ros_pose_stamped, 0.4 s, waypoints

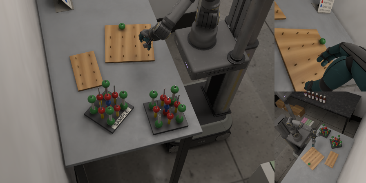R 367 11 153, 0 1 -100, 26 -97 -1, 47, tips 13 9 105, 18 69 105, 3 69 105. Base. Camera 718 1083 1484, -15 -52 -84, -96 27 1
pose: {position: {x: 0.3674, y: 0.0114, z: 0.1527}, orientation: {x: -0.992, y: -0.129, z: -0.002, w: 0.004}}
gripper: {position: 0.0473}
thumb: {thumb_x: 0.0128, thumb_y: 0.0094, thumb_z: 0.1047}
index: {index_x: 0.0179, index_y: 0.0692, index_z: 0.1054}
middle: {middle_x: 0.0032, middle_y: 0.0693, middle_z: 0.1054}
base: {forward: 0.0000, left: 0.0000, turn_left: 0.000}

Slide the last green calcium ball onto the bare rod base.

pose: {position: {x: 0.3916, y: -0.1482, z: 0.1113}, orientation: {x: -0.999, y: -0.043, z: 0.000, w: 0.001}}
gripper: {position: 0.0475}
thumb: {thumb_x: 0.0130, thumb_y: 0.0097, thumb_z: 0.1046}
index: {index_x: 0.0179, index_y: 0.0694, index_z: 0.1054}
middle: {middle_x: 0.0033, middle_y: 0.0689, middle_z: 0.1054}
base: {forward: 0.0000, left: 0.0002, turn_left: 0.000}
